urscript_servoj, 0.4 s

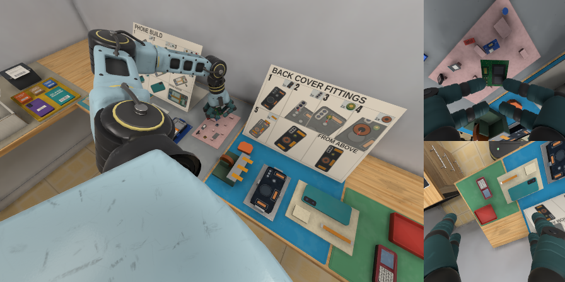R joints 106 31 -91 75 -79 101 134, 545 -164 332, 0 0 -100, 0 100 0, 112, tips 19 -66 131, 19 66 131, -19 66 131, -19 -66 131. L joints 64 89 -87 93 -81 63 -17, 396 478 70, 6 -17 -98, 95 -29 11, 20, tips 19 18 109, 19 -19 109, -19 -15 107, -19 14 107. Torso joints 737. Base. Head 58 55. Camera 92 62 624, 30 48 -82, 85 -53 0
servoj([1.8481, 0.5429, -1.5830, 1.3011, -1.3745, 1.7592, 2.3460]) # right
rq_move(0) # right
set_thumb([0.019, -0.066, 0.131]) # right
set_index([0.019, 0.066, 0.131]) # right
set_middle([-0.019, 0.066, 0.131]) # right
set_ring([-0.019, -0.066, 0.131]) # right
servoj([1.1110, 1.5536, -1.5214, 1.6303, -1.4176, 1.0916, -0.2992]) # left
rq_move(209) # left
set_thumb([0.019, 0.018, 0.109]) # left
set_index([0.019, -0.019, 0.109]) # left
set_middle([-0.019, -0.015, 0.107]) # left
set_ring([-0.019, 0.014, 0.107]) # left
set_torso([0.737])
set_base([0.000, 0.000, 0.0000])
set_head([1.0121, 0.9610])

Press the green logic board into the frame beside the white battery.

servoj([1.8490, 0.5414, -1.5829, 1.2975, -1.3748, 1.7602, 2.3439]) # right
servoj([1.1141, 1.8821, -1.6735, 1.7537, -1.2196, 0.9904, -0.1163]) # left
rq_move(243) # left
set_thumb([0.019, 0.015, 0.108]) # left
set_index([0.019, -0.014, 0.107]) # left
set_middle([-0.019, -0.014, 0.107]) # left
set_ring([-0.019, 0.015, 0.107]) # left
set_torso([0.736])
